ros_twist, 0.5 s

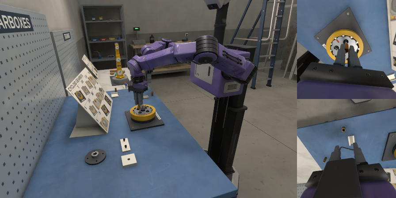R 420 -260 132, 0 0 -100, -1 100 0, 40. L 566 74 122, 0 0 -100, 71 -70 0, 14. Base. Camera 728 894 514, -23 -88 -41, -96 27 -3

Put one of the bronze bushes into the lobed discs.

right_twist: {linear: {x: 0.000, y: 0.000, z: 0.000}, angular: {x: 0.00, y: 0.00, z: 0.00}}
right_gripper: {position: 0.040}
left_twist: {linear: {x: 0.000, y: 0.001, z: -0.043}, angular: {x: 0.00, y: 0.00, z: 0.00}}
left_gripper: {position: 0.000}
cmd_vel: {linear: {x: 0.000, y: 0.000}, angular: {z: 0.000}}
